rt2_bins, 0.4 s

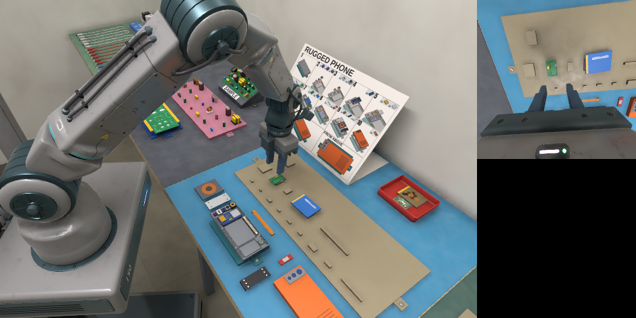R 511 257 898, -1 0 -100, 49 -87 0, 39. Base. Camera 378 -395 1523, 3 74 -68, 100 -5 0

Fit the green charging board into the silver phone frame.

0 140 139 88 128 128 128 165 128 128 128
